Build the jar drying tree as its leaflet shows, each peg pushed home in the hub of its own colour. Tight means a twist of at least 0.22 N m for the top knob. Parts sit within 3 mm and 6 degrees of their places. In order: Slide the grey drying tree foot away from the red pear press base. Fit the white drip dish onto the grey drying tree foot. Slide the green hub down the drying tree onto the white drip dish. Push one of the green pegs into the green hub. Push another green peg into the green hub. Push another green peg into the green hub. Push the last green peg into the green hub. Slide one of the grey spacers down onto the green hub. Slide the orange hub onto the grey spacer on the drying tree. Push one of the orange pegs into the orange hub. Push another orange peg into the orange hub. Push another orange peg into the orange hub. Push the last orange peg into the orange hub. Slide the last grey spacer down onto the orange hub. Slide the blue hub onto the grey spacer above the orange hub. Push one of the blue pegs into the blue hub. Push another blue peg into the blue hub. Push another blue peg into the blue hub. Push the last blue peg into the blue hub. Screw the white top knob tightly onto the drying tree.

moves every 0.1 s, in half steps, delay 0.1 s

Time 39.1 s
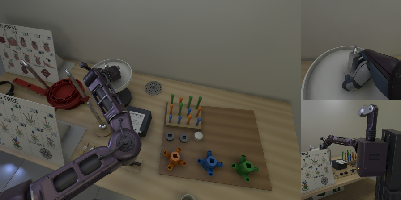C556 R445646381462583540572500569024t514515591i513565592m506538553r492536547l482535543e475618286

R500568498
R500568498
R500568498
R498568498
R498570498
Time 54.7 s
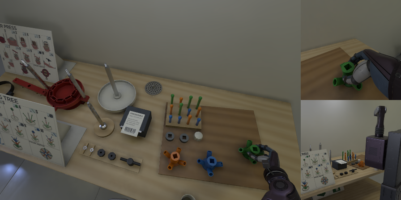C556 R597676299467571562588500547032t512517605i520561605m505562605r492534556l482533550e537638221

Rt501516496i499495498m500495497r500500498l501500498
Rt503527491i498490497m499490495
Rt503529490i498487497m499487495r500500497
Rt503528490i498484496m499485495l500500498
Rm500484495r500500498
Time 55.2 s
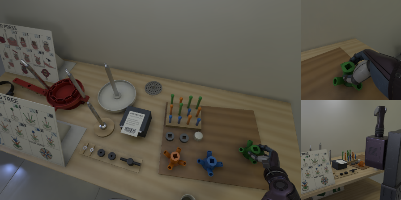C556 R597676299467571562588500547029t513519604i520561605m505561605r492534554l482533548e537638221

Rr500500498l500500498
Rr500500498l501501498
hold
Rt503528490r500500498l500501498
hold
hold
Rr500501498l500500498
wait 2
E509500
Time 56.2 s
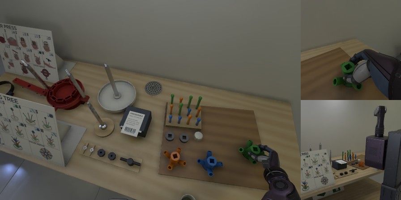C556 R597676299467571562588500547029t513519604i520560605m505560605r492534548l482534543e537638221

E532501
Rr500501499l500501500 E564502
E590502
E599503
E587502
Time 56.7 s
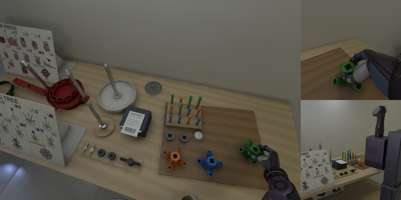C556 R597676299467571562588500547029t513519604i520560605m505560605r492535547l482535542e537638221

E557502
hold
R497498499
hold
hold
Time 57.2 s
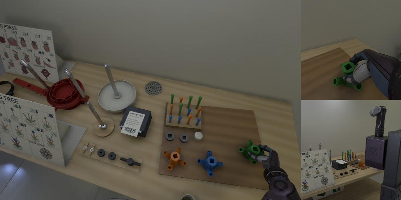C556 R597676299467571562588500547029t513519604i520560605m505560605r492535547l482535543e537638221

R497498499
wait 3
Re496508506
R496492500
R491470504e498502494
R482446508t502528490r499501500
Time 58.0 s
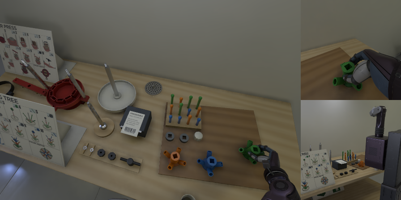C556 R597676299467571562589500547029t513519604i520560605m505560605r492535547l482535543e536639222

R455434521500498500500
R427432537500496500500
R409436547500496500500
R406442550500496500500
R404444551500494500500
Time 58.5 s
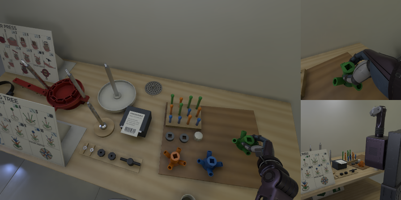C556 R584661306467571562588500548029t512519604i520560605m505560605r491536547l481535543e537636214

R406444550
R406444550501494502500
R406444550
R406444550502494499500
R406444550
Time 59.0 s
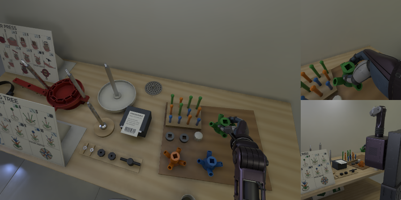C556 R560647319464571560586500551029t512519604i520560605m505560605r491536547l481535543e539633216

R404444551500494500500e516454543
R406446550e514452548
R405452548501496502500e503474559
R406458550501496502500e489504572
R401462554500494500500e476524588
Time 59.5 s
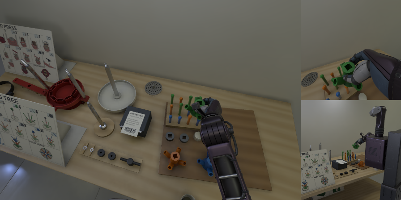C556 R537634331463571559584499554029t512519604i520560605m505560605r491536547l481535543e542624228

R398464556500494500500e471518592
R395466555500494500500e471502590
R397466554502494499500e471484586
R398466551502494499500e469472582
R399466553e465466582
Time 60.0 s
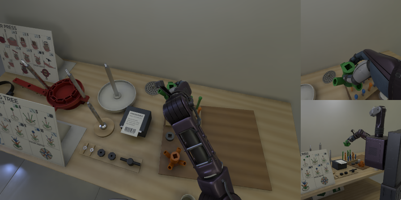C556 R511625345460572557582500558029t512519604i520560605m505560605r491536547l481535543e535626251

R401466552500496500500e460460580
R400466551500494500500e457454574
R398466551e452446572
R398468551500496500500e448440567
R398466551500496500500e442434563
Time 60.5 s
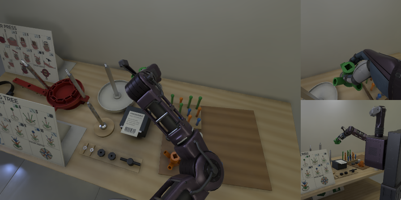C556 R486617359458572555579499561029t512519604i520560605m505560605r491536547l481535543e524615272

R398466551500494500500e438434559
R400466551
R400468551503496501500
R399472549502494499500e418418538
R408478545e423416528
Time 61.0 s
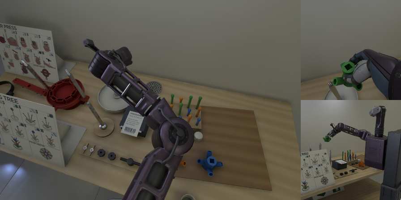C556 R460609373456572554577499564029t512519604i520560605m505560605r491536547l481535543e505601288

R441496529e448462515
R467524514501498502500e471512514
R488524507e492514506
hold
R497500497
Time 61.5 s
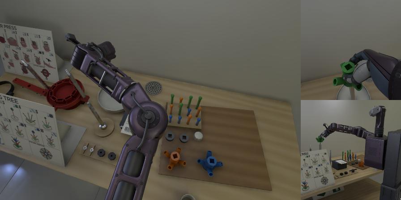C556 R446610381455572553576499565029t512519604i520560605m505560605r491536547l481535543e493592292

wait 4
R498498496
hold
hold
hold
R498502496
R498506494497502499500
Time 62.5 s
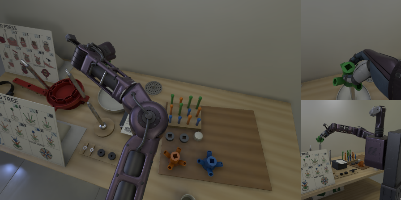C556 R446610380455572553575499566029t512519604i520560605m505560605r491536547l481535543e494592292

R498510494496502500500
R498510496496502500500
R498510496497502499500
R498510496
R497510497
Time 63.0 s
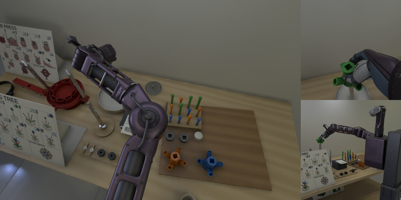C556 R447613380456573552577500564029t512519604i520560605m505560605r491536547l481535543e493593293

R497510499
R497508499
R498510496
R498510496
R499510498
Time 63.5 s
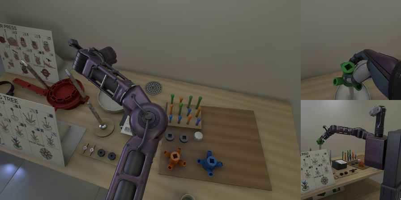C556 R446616380456573552577500564029t512519604i520560605m505560605r491536547l481535543e493595293

R497510499
R497510499
R497510497
R498510496
hold
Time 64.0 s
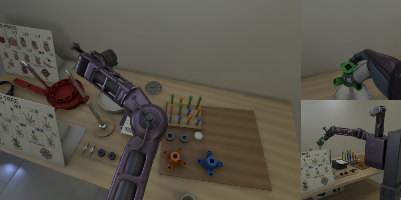C556 R446619380456573552577500564029t512519604i520560605m505560605r491536547l481535543e494597293

hold
hold
R497518499
R497540499
R497566499e506530498
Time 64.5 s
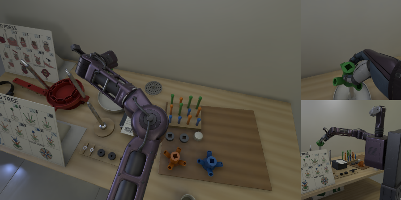C556 R446621380456573552577500564029t512519604i520560605m505560605r491536547l481535543e494598293

R498582496
R498590496
R498594496
R497596497e493550499
R497596499e490548498
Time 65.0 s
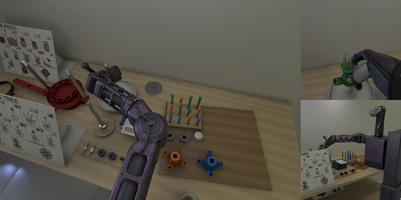C556 R447645380456573552577500564029t512519604i520560605m505560605r491536547l481535543e494611292

R499596498e488548496
R498592496e487550495
R498578496e485542495
R497560497
R497532497
